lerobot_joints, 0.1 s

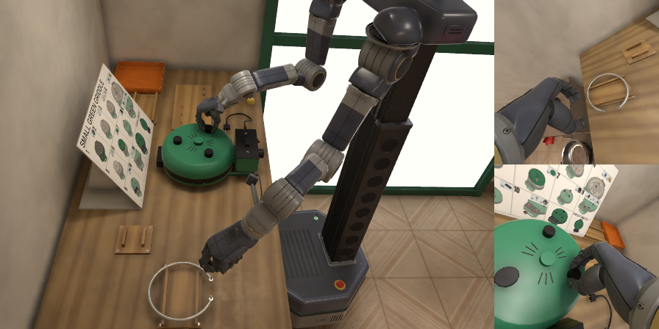R joints -41 11 12 87 -35 -82 64, 469 -94 123, -1 0 -100, 81 -58 -1, 19, tips 16 27 125, 24 60 126, 6 63 126, -9 41 59, -21 40 54. L joints 32 33 18 77 14 -80 -39, 500 504 208, 0 0 -100, -99 -16 0, 42, tips 15 -18 124, 23 -75 126, 6 -75 125, -10 -40 66, -21 -39 60. Torso joints 746. Base. Camera 614 1081 1092, -18 -70 -69, -98 17 8
{"right_j1.pos": -40.8, "right_j2.pos": 11.3, "right_j3.pos": 12.4, "right_j4.pos": 87.1, "right_j5.pos": -35.2, "right_j6.pos": -81.6, "right_j7.pos": 63.9, "right_grip.pos": 20, "right_thumb_x.pos": 16.3, "right_thumb_y.pos": 27.3, "right_thumb_z.pos": 124.7, "right_index_x.pos": 24.4, "right_index_y.pos": 60.4, "right_index_z.pos": 125.6, "right_middle_x.pos": 6.2, "right_middle_y.pos": 62.9, "right_middle_z.pos": 125.7, "right_ring_x.pos": -9.5, "right_ring_y.pos": 40.7, "right_ring_z.pos": 58.6, "right_little_x.pos": -21.0, "right_little_y.pos": 39.7, "right_little_z.pos": 53.8, "left_j1.pos": 32.2, "left_j2.pos": 32.9, "left_j3.pos": 17.5, "left_j4.pos": 76.8, "left_j5.pos": 14.0, "left_j6.pos": -79.6, "left_j7.pos": -39.4, "left_grip.pos": 43, "left_thumb_x.pos": 14.5, "left_thumb_y.pos": -18.4, "left_thumb_z.pos": 124.5, "left_index_x.pos": 23.3, "left_index_y.pos": -75.4, "left_index_z.pos": 125.7, "left_middle_x.pos": 5.8, "left_middle_y.pos": -74.7, "left_middle_z.pos": 125.1, "left_ring_x.pos": -9.7, "left_ring_y.pos": -40.0, "left_ring_z.pos": 66.2, "left_little_x.pos": -21.5, "left_little_y.pos": -39.4, "left_little_z.pos": 59.6, "t1.pos": 746.5, "forward.pos": 0.0, "left.pos": 0.0, "turn_left.pos": 0.0}

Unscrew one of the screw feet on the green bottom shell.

{"right_j1.pos": -35.8, "right_j2.pos": 4.9, "right_j3.pos": 13.0, "right_j4.pos": 94.0, "right_j5.pos": -22.1, "right_j6.pos": -68.4, "right_j7.pos": 36.1, "right_grip.pos": 5, "right_thumb_x.pos": 16.3, "right_thumb_y.pos": 46.3, "right_thumb_z.pos": 118.7, "right_index_x.pos": 22.4, "right_index_y.pos": 52.4, "right_index_z.pos": 122.6, "right_middle_x.pos": 6.2, "right_middle_y.pos": 55.0, "right_middle_z.pos": 122.7, "right_ring_x.pos": -9.5, "right_ring_y.pos": 41.5, "right_ring_z.pos": 57.1, "right_little_x.pos": -20.9, "right_little_y.pos": 40.6, "right_little_z.pos": 52.3, "left_j1.pos": 32.2, "left_j2.pos": 32.9, "left_j3.pos": 17.5, "left_j4.pos": 76.8, "left_j5.pos": 13.9, "left_j6.pos": -79.5, "left_j7.pos": -39.4, "left_grip.pos": 44, "left_thumb_x.pos": 14.7, "left_thumb_y.pos": -18.2, "left_thumb_z.pos": 124.5, "left_index_x.pos": 23.3, "left_index_y.pos": -75.6, "left_index_z.pos": 125.7, "left_middle_x.pos": 5.8, "left_middle_y.pos": -74.9, "left_middle_z.pos": 125.1, "left_ring_x.pos": -9.7, "left_ring_y.pos": -40.2, "left_ring_z.pos": 66.5, "left_little_x.pos": -21.0, "left_little_y.pos": -39.1, "left_little_z.pos": 58.9, "t1.pos": 746.5, "forward.pos": 0.1, "left.pos": 0.0, "turn_left.pos": 0.0}
